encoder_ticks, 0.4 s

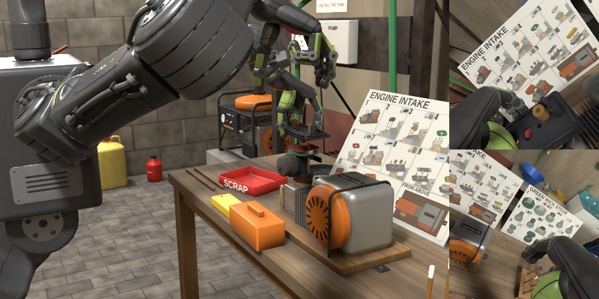R joints 136 62 -93 121 -86 97 -114, 391 -258 371, 0 0 -100, 99 -17 0, 86, tips 15 -4 125, 24 97 125, 6 97 125, -10 41 66, -22 39 60. L joints 93 19 -80 90 57 -89 70, 565 22 221, 2 1 -100, -100 -2 -2, 63, tips 15 -8 124, 24 -87 125, 6 -86 125, -10 -40 59, -21 -40 53. Torso joints 427. Base. Camera 6 -954 474, 35 90 -26, 93 -37 -4
3601,2757,988,3421,1065,3157,749,86,15,-4,125,24,97,125,6,97,125,-10,41,66,-22,39,60,3110,2261,1141,3074,2693,1034,2840,63,15,-8,124,24,-87,125,6,-86,125,-10,-40,59,-21,-40,53,427,0,0,2048

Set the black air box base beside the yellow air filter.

3545,2549,919,3366,1000,3140,1010,86,15,-3,124,24,97,125,6,97,125,-10,41,66,-21,39,59,3108,2402,1160,3276,2723,988,2894,49,16,-21,123,24,-79,125,6,-79,124,-11,-42,56,-21,-41,51,427,0,0,2048
